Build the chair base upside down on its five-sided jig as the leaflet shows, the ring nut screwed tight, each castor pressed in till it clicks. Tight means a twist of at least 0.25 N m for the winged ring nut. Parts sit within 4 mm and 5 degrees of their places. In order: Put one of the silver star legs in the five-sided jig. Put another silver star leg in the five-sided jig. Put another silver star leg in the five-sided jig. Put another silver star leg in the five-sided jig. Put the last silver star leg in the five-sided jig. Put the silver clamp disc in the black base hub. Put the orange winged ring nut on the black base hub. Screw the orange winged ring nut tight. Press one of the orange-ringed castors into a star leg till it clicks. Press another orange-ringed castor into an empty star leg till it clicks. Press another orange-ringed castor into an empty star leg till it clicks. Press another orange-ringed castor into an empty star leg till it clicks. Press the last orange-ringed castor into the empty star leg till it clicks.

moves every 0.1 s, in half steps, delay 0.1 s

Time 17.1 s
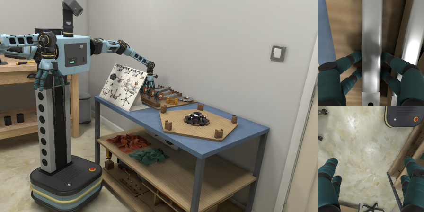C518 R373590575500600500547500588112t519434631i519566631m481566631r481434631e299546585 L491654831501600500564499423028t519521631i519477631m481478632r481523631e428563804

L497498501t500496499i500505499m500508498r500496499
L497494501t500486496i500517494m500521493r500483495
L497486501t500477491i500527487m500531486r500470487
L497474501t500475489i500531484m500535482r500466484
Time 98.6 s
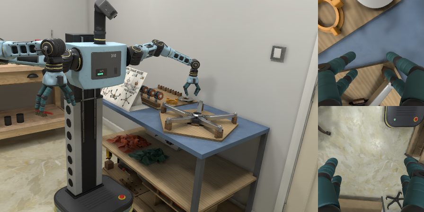C518 R405590506500600500568500573112t519434631i519566631m481566631r481434631e336548535 L570631743499600503598500520052t519534631i519466630m481467631r481533631e499551726

L440500626496422497500e489520508
L452498602498436498500e495524505
L467498572500456498500e500518502
L477498547500472500500
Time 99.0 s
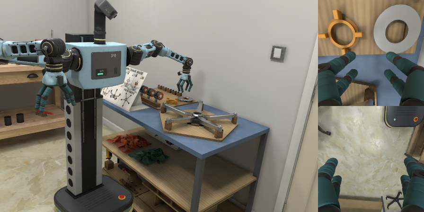C518 R405590507500600500568500573112t519434631i519566631m481566631r481434631e336548535 L560631765500600500578500562052t519534631i519466630m481467631r481533631e497553728

hold
L495500509502492500500
hold
hold
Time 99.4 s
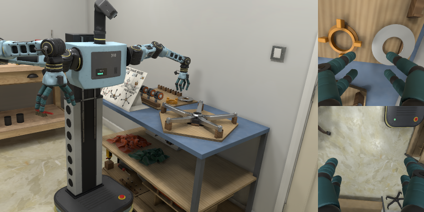C518 R405590507500600500568500573112t519434631i519566631m481566631r481434631e336547535 L557631771500600500570500572052t519534631i519466630m481467631r481533631e497555728

hold
L498498500
hold
B499500499
B497501498
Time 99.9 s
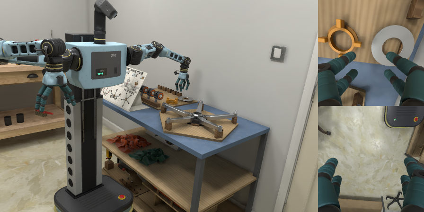C518 R405590507500600500568500573112t519434631i519566631m481566631r481434631e336547535 L557631771500600500569500572052t519534631i519466630m481467631r481533631e497555728

B495501497
B494502496
B493502495
B491502495
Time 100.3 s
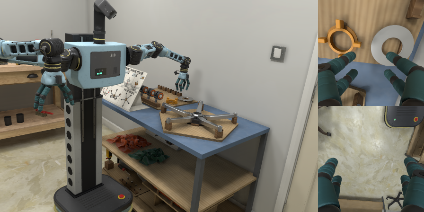C518 R403590508500600500569500573112t519434631i519566631m481566631r481434631e334547537 L557631771500600500570500572052t519534631i519466630m481467631r481533631e497555728

B490502494
B490503493
B490503493
B490503494
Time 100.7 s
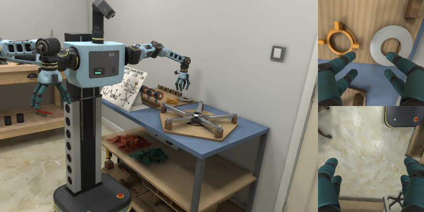C518 R398590512500600500570500571112t519434631i519566631m481566631r481434631e330547542 L557631772500600500571500570052t519534631i519466630m481467631r481533631e497555730

B490503494
B490503493
B490502493
B492502494
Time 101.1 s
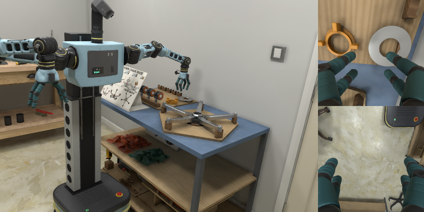C518 R394590516500600500571500570112t519434631i519566631m481566631r481434631e326547547 L558631773500600500572500569052t519534631i519466630m481467631r481533631e496555733

B493502496
B494502497
B495501497
B497501498
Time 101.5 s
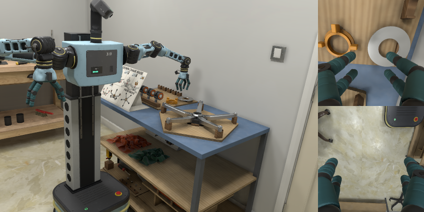C518 R391590519500600500572500569112t519434631i519566631m481566631r481434631e323547551 L558631774500600500573500568052t519534631i519466630m481467631r481533631e496555734

hold
hold
hold
hold
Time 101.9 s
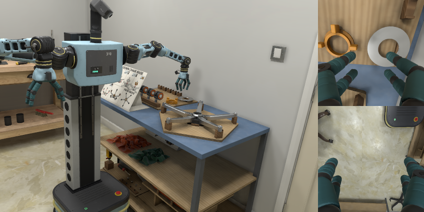C518 R390590520500600500572500569112t519434631i519566631m481566631r481434631e323547552 L558631774500600500573500568052t519534631i519466630m481467631r481533631e496555735

hold
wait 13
R498504500 L498502500
R498514500e500514500 L498514500e500514500
R498532500e500530500 L498530500e500532500
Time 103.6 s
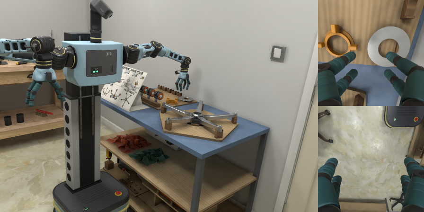C518 R390590519500600500572500569112t519434631i519566631m481566631r481434631e323547552 L558631774500600500573500568052t519534631i519466630m481467631r481533631e496555735

R498550500e500546500 L498548500e502548500
R498562498e500550502 L500560500e504556498
R498562498e500552502 L500562500e504558498
R498554500e500556500 L500552500e500554500
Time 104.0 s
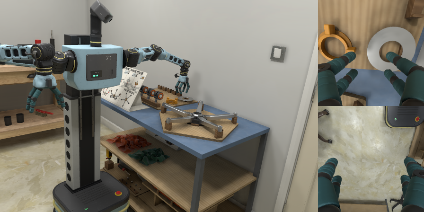C518 R390598519500600500572500569112t519434631i519566631m481566631r481434631e323553552 L558639774500600500573500568052t519534631i519466630m481467631r481533631e496561734

R498536500e502550498 L498534500e496542502
hold
hold
hold
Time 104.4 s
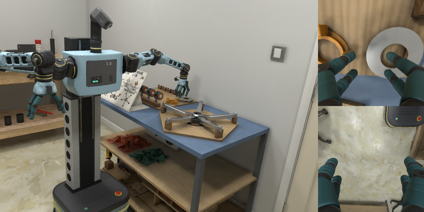C518 R390603519500600500572500569112t519434631i519566631m481566631r481434631e323561552 L558645774500600500573500568052t519534631i519466630m481467631r481533631e496568735

hold
L500500500
L502502502500502500500
L501504506500506498500
L503508510500508498500
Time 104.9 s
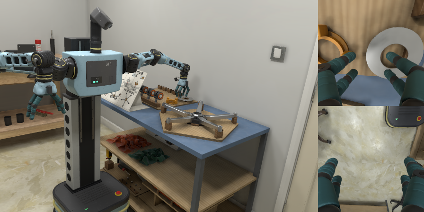C518 R390603519500600500572500569112t519434631i519566631m481566631r481434631e323561552 L558645774500600500574500567052t519534631i519466630m481467631r481533631e496569734

L503516512502510498500
L505522512502510498500
L503528508
L501532506
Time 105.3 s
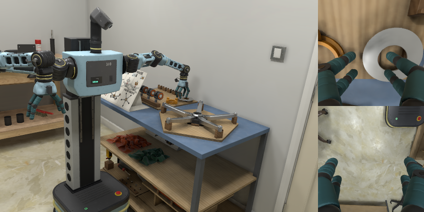C518 R390603519500600500572500569112t519434631i519566631m481566631r481434631e323561552 L559648776501600501577499564052t519534631i519466630m481467631r481533631e498571733

L500532504
L500528502
L500522500
L500514500
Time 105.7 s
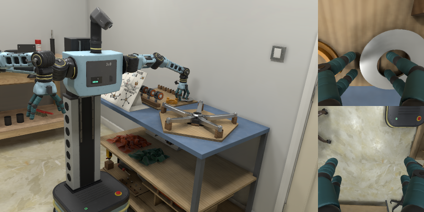C518 R390603519500600500572500569112t519434631i519566631m481566631r481434631e323561552 L559653777501600501578498563052t519534631i519466630m481467631r481533631e500574732

hold
hold
hold
hold
L500502500m500499501
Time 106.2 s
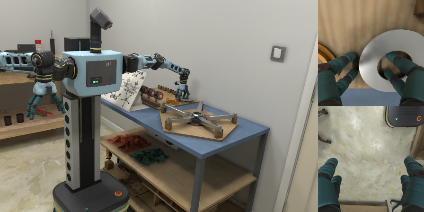C518 R390604519500600500572500569112t519434631i519566631m481566631r481434631e323561552 L559654777501600501578498563052t519534631i519466630m481467631r481533631e501576731

L500504502t500495500i500505501m500504501r500495500
L500504502500502500500
Lt500495500m500505500
Lt500495500i500505500m500505500r500495500
R502498502 Lt500495500i500505500m500505500r500495500
